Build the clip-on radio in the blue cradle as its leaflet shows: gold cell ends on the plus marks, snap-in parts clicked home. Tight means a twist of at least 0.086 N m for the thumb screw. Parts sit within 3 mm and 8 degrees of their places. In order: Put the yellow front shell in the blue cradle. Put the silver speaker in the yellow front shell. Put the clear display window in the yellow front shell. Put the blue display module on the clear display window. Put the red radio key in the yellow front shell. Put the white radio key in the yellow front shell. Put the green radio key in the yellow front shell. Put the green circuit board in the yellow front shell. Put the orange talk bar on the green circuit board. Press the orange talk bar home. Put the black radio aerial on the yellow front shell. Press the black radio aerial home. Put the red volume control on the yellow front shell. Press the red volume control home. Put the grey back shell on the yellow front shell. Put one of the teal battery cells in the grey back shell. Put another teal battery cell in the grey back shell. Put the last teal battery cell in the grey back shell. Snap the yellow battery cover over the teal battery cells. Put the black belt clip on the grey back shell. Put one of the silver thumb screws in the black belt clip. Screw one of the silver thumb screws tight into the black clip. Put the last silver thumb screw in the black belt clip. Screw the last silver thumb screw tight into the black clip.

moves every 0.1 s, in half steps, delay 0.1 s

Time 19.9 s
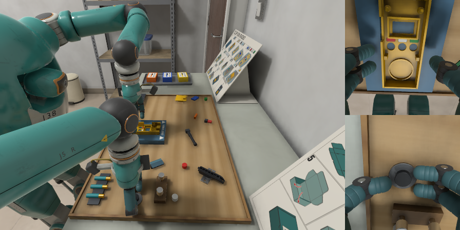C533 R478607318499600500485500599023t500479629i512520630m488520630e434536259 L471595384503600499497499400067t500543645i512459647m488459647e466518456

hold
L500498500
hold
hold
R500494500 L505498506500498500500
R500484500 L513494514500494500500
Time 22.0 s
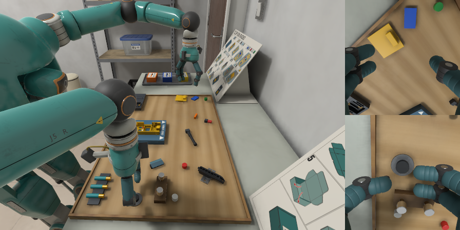C533 R478599318499600500485500599023t500479629i512520630m488520630e433532258 L521583449500600501573500432067t500542645i512459647m488459647e455515483

L519500522500492500500
L507500506501496498500
L502500501
L500500500
hold
hold
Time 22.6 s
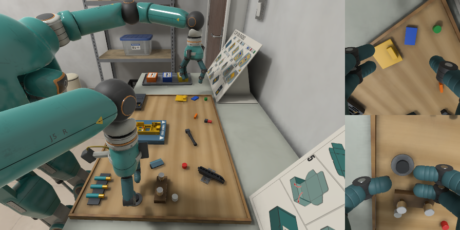C533 R478599318499600500485500599023t500479629i512520630m488520630e433532258 L525583453500600501577501437067t500542645i512459647m488459647e456516482

Lt500505501i500495501m500495501
Lt500516503i500485502m500485502
Lt500523502i500474501m500475501
Lt500526499i500473499m500473499
Lt500517498i500481498m500481498
Lt500511498
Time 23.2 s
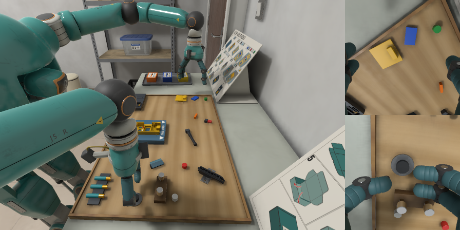C533 R478599318499600500485500599023t500479629i512520630m488520630e433532258 L525583453500600501577501437119t500568647i512432648m488432648e456516482

hold
hold
R500510500 L509504496500504500500t500496500i500504500m500503500
R500518500 L517510490500506500500t500488500i500512500m500511500
R500524500 L518522489500504500500m500511500
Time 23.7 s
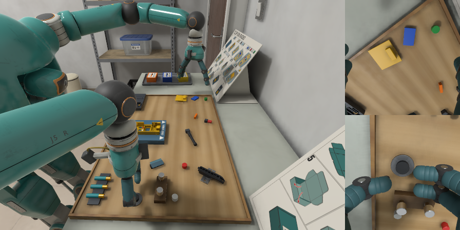C533 R478600318499600500485500599023t500479629i512520630m488520630e433532258 L526583453500600501576501435126t500573646i512429647m488429647e457517481

R500526500 L514536494500504500500t500490499i500510499m500510499
R500524500 L507550498500502500500t500493499i500510499m500510499
R500522500 L502556499t500494500i500511500m500511500e506520493
R500516500 L500552500t500494500i500512500m500512500
R500510500 L500542500t500494500i500512498m500512499
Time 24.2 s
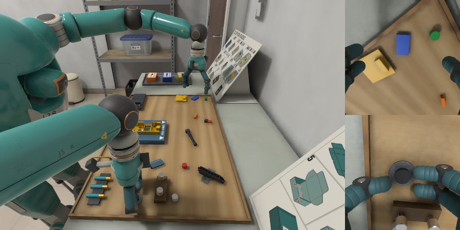C533 R478606318499600500485500599023t500479629i512520630m488520630e434536259 L528595452500600501575501433095t500558646i512447647m488446647e460522477

R500504500 L500526500t500493500i500512495m500512495
R500502500 L500514500t500492500i500512489m500512490
Lt500491500i500513486m500513485
Lt500491496i500511489m500511488
Lt500491492i500510494m500510493
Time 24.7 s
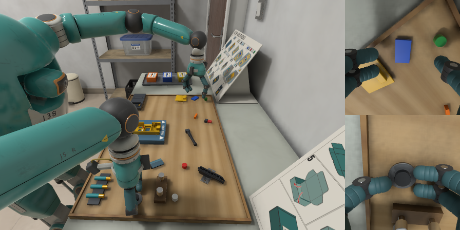C533 R478607318499600500485500599023t500479629i512520630m488520630e434536259 L528600452500600501575501433063t500547646i512467634m488467635e460525477

Lt500491489i500509498m500510498
Rt500505500i500496500m500496500 Lt500488487i500506499m500505500
Ri500495500m500495500 Lt500489491i500505500m500505500
Rt500505500 Lt500491495i500503500m500503500
Rt500503500i500495500m500495500 Lt500494498
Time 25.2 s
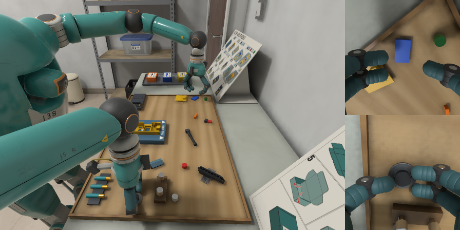C533 R478607318499600500485500599016t500483629i512516630m488516630e434536259 L528600452500600501575501433036t500530630i512477631m488477631e460525477

Rt500503500i500495500m500495500 Lt500495500
Ri500495500m500495500 Lt500496500
Rt500499500i500499500m500499500 Lt500494499i500502499m500502499
Rt500501499i500499499m500499499 Lt500497500i500501500m500501500
Rt500501498 Lt500498499i500503499m500503499
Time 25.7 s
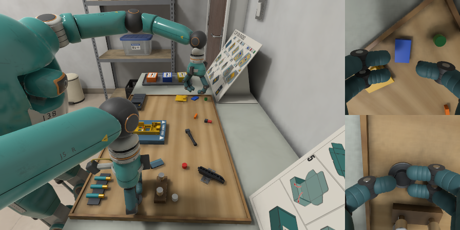C533 R478607318499600500485500599011t500484630i512512631m488513631e434536259 L528600452500600501575501433026t500522629i512479630m488480630e460525477

Rt500503498i500498499m500498499 Lt500500501i500499500m500499500
hold
hold
R500496500
R499492502
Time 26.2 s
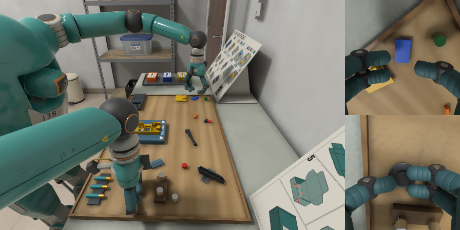C533 R478607318499600500485500599011t500484629i512513631m488513631e434536259 L528600452500600501575501433026t500522630i512479630m488479630e460525477

R497480510500494500500
R493468525500484500500
R487462559502466501500
R480462590504448501500
R475470609503434503500e559500556
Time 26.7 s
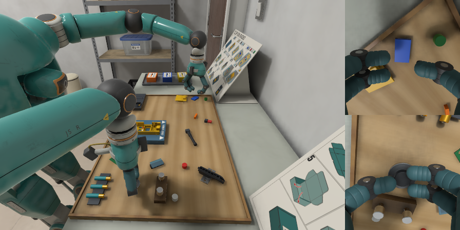C533 R476600327499600501468498595011t500484629i512513631m488513631e437535261 L528600452500600501575501433026t500522630i512479630m488479630e460525477

R471482621503426503500e567506571
R471492623503426503500e567514584
R470498625505426506500e566518596
R473498623503426505500e559514605
R471502623503426505500e553512613
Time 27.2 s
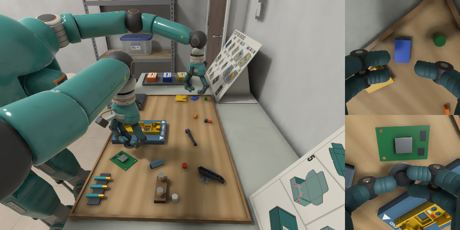C533 R468596359494600502415494553011t500484629i512513631m488513631e454537282 L528600452500600501575501433026t500522630i512479630m488479630e460525477

R474500613503432503500
R477500593501444502500
R484500562501462502500
R491504533501480502500 L500500500
R497504512
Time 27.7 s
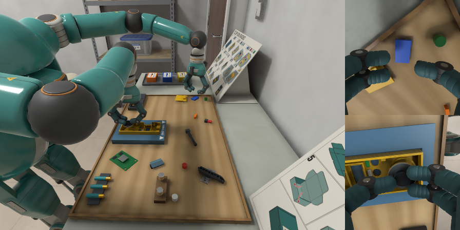C533 R462596383490600499401490505011t500484629i512513631m488513631e463539308 L528600452500600501575501433026t500522630i512479630m488479630e460525477

R501502502
R502500501501500498500
hold
R500502500
R501506498
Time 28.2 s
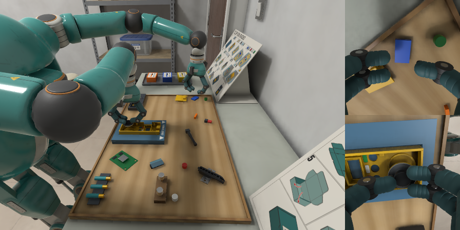C533 R462597384491600499400491503011t500484629i512513631m488513631e464540309 L528600452500600501575501433026t500522630i512479630m488479630e460525477

R501512498498500499500
R500514500
R500514500498500499500
R500514500
R500514500
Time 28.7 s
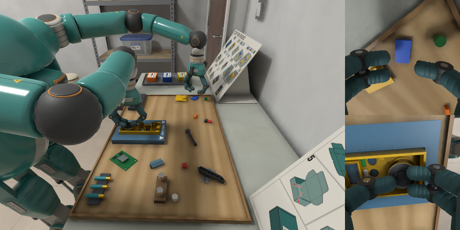C533 R462600384491600498400491503011t500484629i512513631m488513631e463541310 L528600452500600501575501433026t500522630i512479630m488479630e460525477

R500510500
R500508500
hold
hold
hold
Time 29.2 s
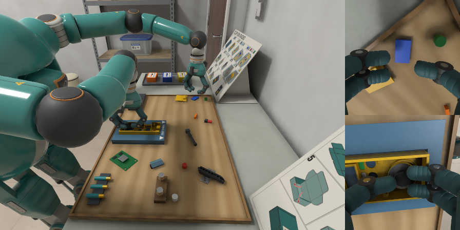C533 R462602384491600498400491503011t500484629i512513631m488513631e463542310 L528600452500600501575501433026t500522630i512479630m488479630e460525477

R498498499t500501500i500499500m500499500
Rt500500499i500499500m500499500
R500498500t500498500i500502500m500502500
R502496501t500497500i500503500m500503500
R500492500t500497500i500505500m500505500
R500490500
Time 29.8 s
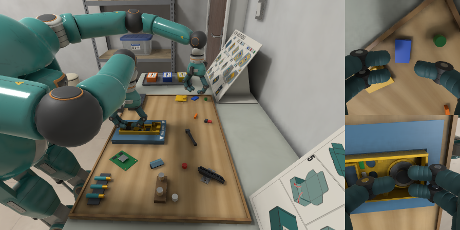C533 R462601384491600498400491503015t500482629i512514631m488515631e463542310 L528600452500600501575501433026t500522630i512479630m488479630e460525477

R500480500
R500472500
R500476500
R500486500
R500494500
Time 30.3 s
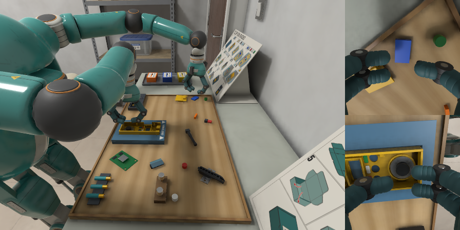C533 R462596384491600498400491503019t500481629i512518631m488518631e464539310 L528600452500600501575501433026t500522630i512479630m488479630e460525477

hold
hold
R504498495500504500500t500497500i500503499m500503499
R511496484500512500500
R526492462501528498500
R542488439501546496500i500502500
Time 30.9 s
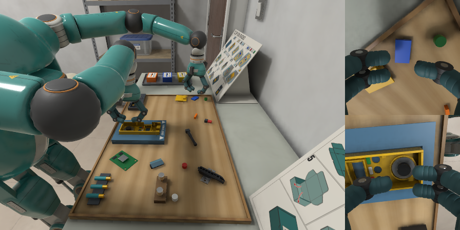C533 R463595383491600498401491507023t500479629i512519630m488519630e464539308 L528600452500600501575501433026t500522630i512479630m488479630e460525477

R556488421500562494500
R562492408500572494500
R565500404497576495500e470486425
R566510407497574495500
R560520415497568495500
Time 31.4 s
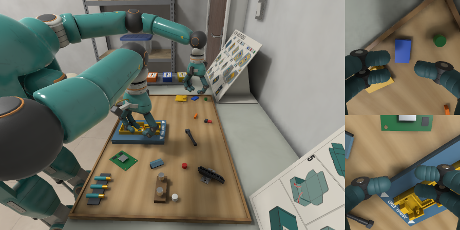C533 R478593362496600502420496560026t500478629i512521630m488521630e458536289 L528600452500600501575501433026t500522630i512479630m488479630e460525477

R550528429497556497500
R532520455497536497500
R517512478499518498500
R507506492
R501502498
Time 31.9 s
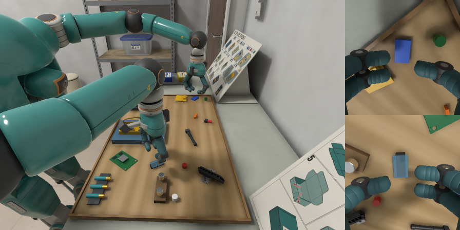C533 R489598346499600500453499588026t500478629i512521630m488521630e453537280 L528600452500600501575501433026t500522630i512479630m488479630e460525477

hold
hold
R499510502
R499520502
R500524500
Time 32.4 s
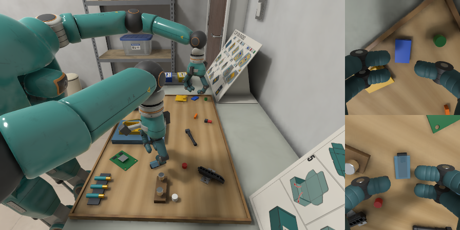C533 R489600346499600500454499589026t500478629i512521630m488521630e453538280 L528600452500600501575501433026t500522630i512479630m488479630e460525477

R502524501500502500500
R502524501
R500522500
R500516500
R500510500
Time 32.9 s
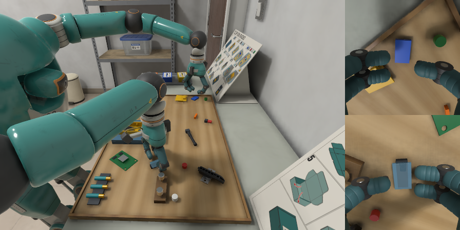C533 R490606346499600500454499589026t500478629i512521630m488521630e452541281 L528600452500600501575501433026t500522630i512479630m488479630e460525477

R500506500
hold
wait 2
Rt500506500i500495500m500495500
hold
hold
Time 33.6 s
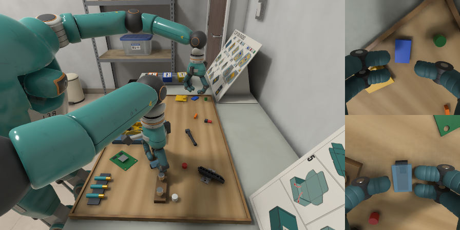C533 R490607346499600500454499589024t500479629i512520630m488520630e452542281 L528600452500600501575501433026t500522630i512479630m488479630e460525477

Rt500503500i500495500m500495500
Rt500497500i500495500m500500501
Rt500499499i500499499m500499499
Rt500500499i500500499
Rt500503499i500500499m500498499
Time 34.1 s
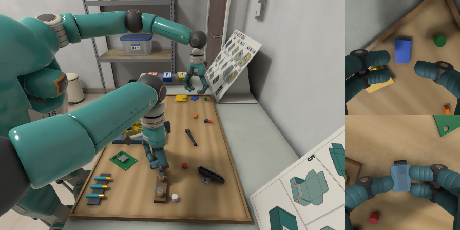C533 R490607346499600500454499589017t500481629i512514631m488516631e452542281 L528600452500600501575501433026t500522630i512479630m488479630e460525477

Ri500499500
hold
hold
R500496500i500498499 L500508500
R499492502500498500500 L500518500
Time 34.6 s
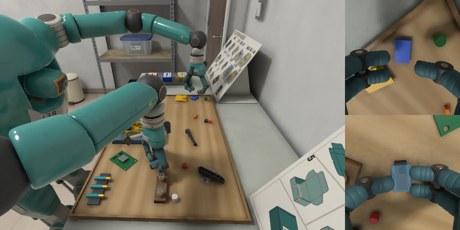C533 R490607346499600500454499589016t500482629i512515631m488515630e452542281 L528600452500600501575501433026t500522630i512479630m488479630e460525477

R497480510500492500500 L502524501
R493470525498480499500 L502524501
R484464556496456499500 L499524502
R475468586497432497500e535480560 L499524502
R469480608497416497500 L500516500
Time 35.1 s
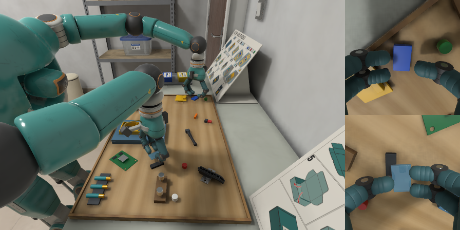C533 R488601352500600499440501580016t500482629i512515630m488515630e455539285 L528605452500600501575501433026t500522630i512479630m488479630e461528476

R465490615495408494500 L500510500
R466498609497414495500 L500504500
R471502592499426496500
R483502560499450496500
R491500531501474498500
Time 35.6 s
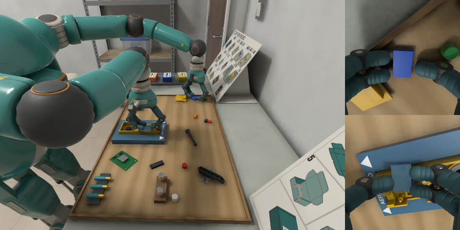C533 R480599377505600498403505522016t500482629i512515630m488515630e463538306 L528608452500600501575501433026t500522630i512479630m488479630e461529476

R497500512500490500500
hold
hold
hold
R501506498
R500514500
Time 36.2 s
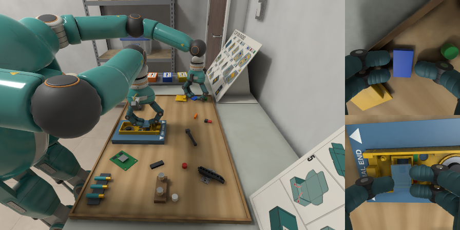C533 R478599384506600499400506503016t500482629i512515630m488515630e464538310 L528608452500600501575501433026t500522630i512479630m488479630e461529476

R500518500
R500516500
R500512500
R500510500
hold
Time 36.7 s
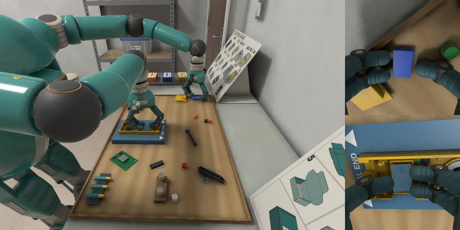C533 R478602384506600499400506503016t500482629i512515630m488515630e464540310 L528608452500600501575501433026t500522630i512479630m488479630e461529476

hold
hold
Rt500501500i500499500 Lt500495499i500505500m500505500
R500498500t500501500i500499500m500499500
Rt500498500i500502500m500502500
R500496500i500503500m500503500 Lt500497500i500505500m500505500
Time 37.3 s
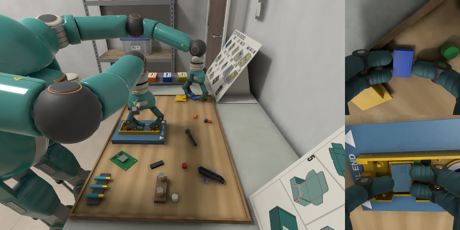C533 R478603384506600499400506503016t500482629i512515631m488515630e464540310 L528608452500600501575501433022t500520630i512481630m488481630e461529476

R500494500 Li500505500m500504500
R500488500 Lt500502500i500501500m500500501
R500480500 Lt500500498m500500499
R500472500
R500476500 Lt500497499i500502499m500502499
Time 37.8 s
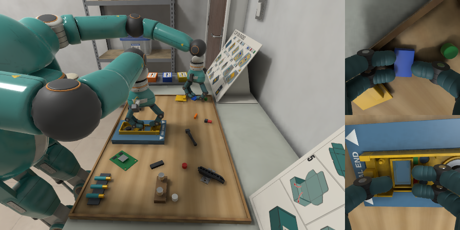C533 R478600384506600499400506503021t500480629i512518631m488518631e464539310 L528608452500600501575501433017t500519629i512485631m488485631e461529476

R500486500
R500494500 Lt500498500
hold
L500502500
hold
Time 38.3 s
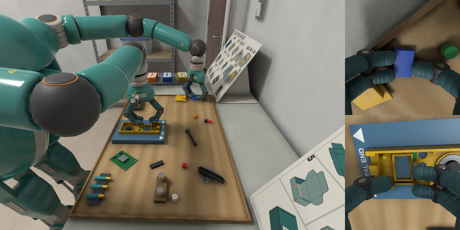C533 R478597384506600499400506503021t500480629i512518631m488518631e464537310 L528608452500600501575501433016t500518629i512485630m488485630e461529476

R501500498t500502500
R504496493t500504499i500498499m500498499
R511490482t500501500i500499500m500499500 L500500500
R529474456502498501500t500502499i500498499 L500498500
R546458428501496502500m500499500e488468442 L500492500
R558448406499496504500 L499480496
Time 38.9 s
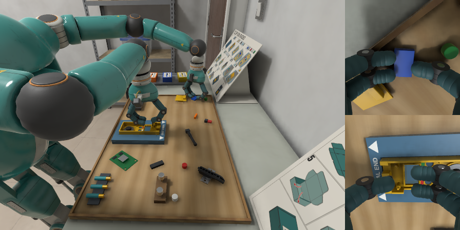C533 R482593377506600500400506502017t500483629i512517630m488517630e463535305 L528608452500600501575501433016t500518629i512485630m488485630e461529476

R565446396499496504500t500499501i500500501 L495470490
R568460393501496504500 L481466474500494500500
R568478393501494504500 L465462455500486500500
R568490393 L449470433498478499500
R568498395499496502500 L437480417499474498500
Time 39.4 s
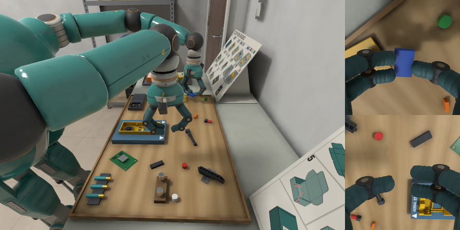C533 R500583349501600500400501498017t500482629i512517631m488516630e458528288 L523599444501600501579500439016t500518629i512485630m488485630e460524478

R561500403499494502500e488492478 L427490406499472498500
R553500417499494502500 L428496404498470499500
R535500445 L427500406500470500500
R519502470 L426504404500470500500e514486467
R507498490498500499500 L428502404498470499500e516484461
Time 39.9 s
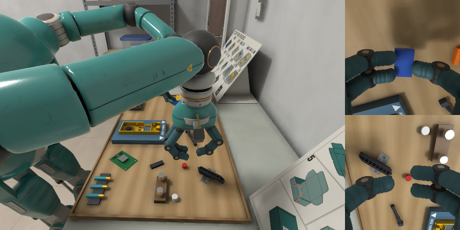C533 R514583328499600500400499495017t500482629i512517631m488516630e454527283 L504598419503600501592498462016t500518629i512485630m488485630e460518477

L428500404499470498500
R499502502 L428502404499470498500
L431500407498470499500
L437500417500474500500
L447502431500478500500
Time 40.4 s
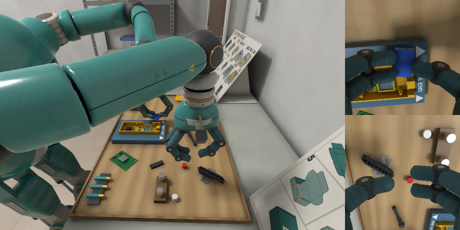C533 R514583327499600500400499495017t500482629i512517631m488516630e455527283 L487598395505600500599495485016t500518629i512485630m488485630e465516463

L465500455498484499500
L484500477
L494500492500498500500i500501500m500502499
hold
hold
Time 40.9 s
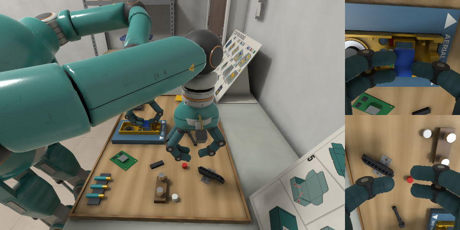C533 R514583328499600500400499495017t500482629i512517631m488516630e455527283 L479598384506600501600494497016t500518630i512485630m488485630e467516454

hold
L502506501
L502510501498500499500
L502514501
L502514501
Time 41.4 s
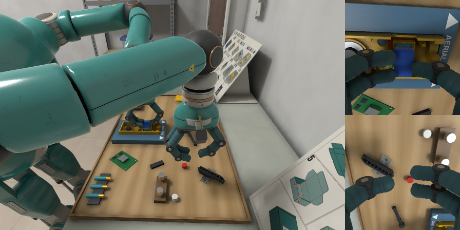C533 R514583328499600500400499495017t500482629i512517631m488516630e455527283 L479599384506600500600494497016t500518630i512485631m488485630e467516454

L502514501
L500512500
L500510500
L500506500
hold
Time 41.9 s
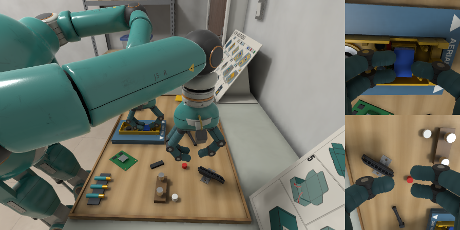C533 R514583328499600500400499495017t500482629i512517631m488516630e455527283 L479603384506600500600494497016t500518630i512485631m488485630e467518454

hold
Li500501500
Lt500499500m500501500
L500498500t500501500i500499500m500499500
L500496500t500503500i500497500m500498500
L500492500m500497500
L500490500t500501500i500497500
L500480500m500498500
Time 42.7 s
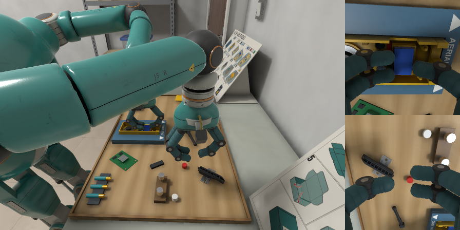C533 R514583328499600500400499495017t500482629i512517631m488516630e455527283 L479602384506600500600494497020t500520630i512483631m488484630e467518454

L500472500
L500476500
L500486500
L500494500
hold
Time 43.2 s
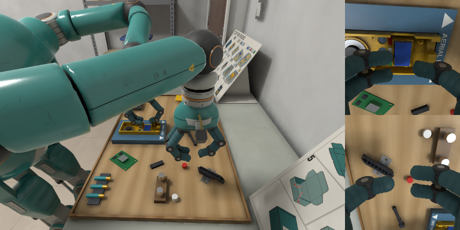C533 R514583328499600500400499495017t500482629i512517631m488516630e455527283 L479597384506600500600494497021t500520630i512481631m488482630e467515454

hold
hold
R498504508500498500500 L505500506t500498500i500501500m500501500
R494508519500494500500 L515498515500502500500t500497499i500502499
R488522540500488500500 L534494535500506500500t500498500i500501500
R483534558500482500500 L555488555500510500500t500498499i500502499m500501499e490492543
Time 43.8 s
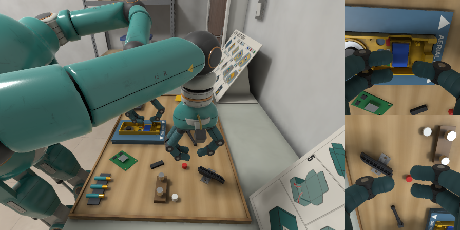C533 R514583329499600500400499493017t500482629i512517631m488516630e455528283 L481596386506600500600494497019t500519629i512482631m488482630e466515456

R483548558500484500500 L573486573499514502500e486492550
R489554545500488500500 L582482582501516502500m500501500
R495548524500492500500 L586482585501516502500t500501500
R498544508 L588486586499516502500t500499500
R500528500 L587490588499516502500t500501501i500500501
